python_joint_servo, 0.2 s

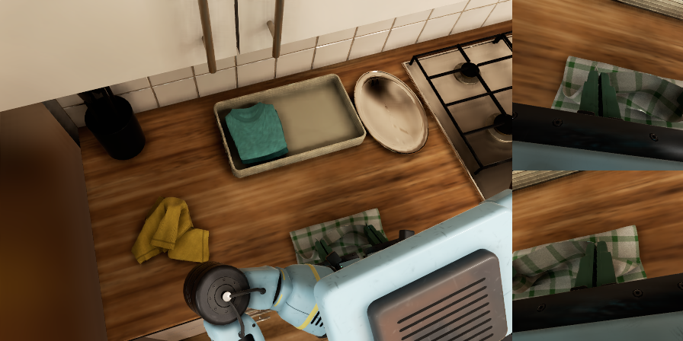R joints 147 21 -109 143 53 -94 125, 437 -79 983, 81 -1 -59, -1 -100 1, 2. L joints 149 15 -108 139 -125 93 -53, 436 51 984, 81 0 -59, 0 -100 0, 2. Torso joints 362. Base. Camera 253 279 1944, 40 -13 -91, -29 -96 1
right.servo_j([2.573, 0.361, -1.902, 2.488, 0.924, -1.645, 2.178])
right.gripper.move(0.002)
left.servo_j([2.592, 0.266, -1.892, 2.428, -2.177, 1.626, -0.924])
left.gripper.move(0.002)
torso.move(0.362)
base.move(0.000, 0.000, 0.000)

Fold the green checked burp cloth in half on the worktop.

right.servo_j([2.568, 0.359, -1.906, 2.491, 0.919, -1.649, 2.182])
right.gripper.move(0.001)
left.servo_j([2.587, 0.264, -1.897, 2.432, -2.183, 1.629, -0.917])
left.gripper.move(0.000)
